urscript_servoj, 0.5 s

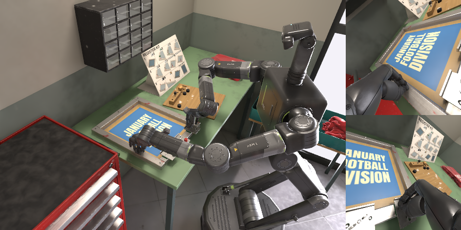R joints 80 27 -99 116 55 -115 162, 406 -139 60, 14 5 -99, 32 -95 0, 0, tips 11 41 123, 20 41 121, 4 57 125, -14 56 122, -28 50 109. L joints 72 12 -67 44 86 -57 -41, 640 44 40, 2 -1 -100, -47 88 -2, 0, tips 13 -49 121, 21 -44 123, 5 -49 123, -12 -51 122, -28 -88 110. Torso joints 284. Base. Camera 515 948 975, -1 -79 -61, -100 -2 5
servoj([1.4043, 0.4686, -1.7217, 2.0178, 0.9605, -2.0097, 2.8296]) # right
rq_move(255) # right
set_thumb([0.011, 0.041, 0.123]) # right
set_index([0.020, 0.041, 0.121]) # right
set_middle([0.004, 0.057, 0.125]) # right
set_ring([-0.014, 0.056, 0.122]) # right
set_little([-0.028, 0.050, 0.109]) # right
servoj([1.2523, 0.2109, -1.1705, 0.7741, 1.5043, -0.9866, -0.7118]) # left
rq_move(255) # left
set_thumb([0.013, -0.049, 0.121]) # left
set_index([0.021, -0.044, 0.123]) # left
set_middle([0.005, -0.049, 0.123]) # left
set_ring([-0.012, -0.051, 0.122]) # left
set_little([-0.028, -0.088, 0.110]) # left
set_torso([0.284])
set_base([0.000, 0.000, 0.0000])

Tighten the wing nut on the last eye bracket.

servoj([1.4513, 0.4297, -1.7556, 1.9315, 1.1131, -2.0132, 3.0052]) # right
set_thumb([0.030, 0.081, 0.098]) # right
set_index([0.019, 0.029, 0.114]) # right
set_middle([0.005, 0.043, 0.119]) # right
set_ring([-0.011, 0.043, 0.116]) # right
servoj([1.2344, 0.2020, -1.1754, 0.7458, 1.5038, -0.9809, -0.7335]) # left
rq_move(253) # left
set_thumb([0.021, -0.082, 0.098]) # left
set_index([0.019, -0.027, 0.113]) # left
set_middle([0.005, -0.038, 0.118]) # left
set_little([-0.027, -0.087, 0.110]) # left
set_torso([0.283])
set_base([0.000, 0.000, 0.0001])
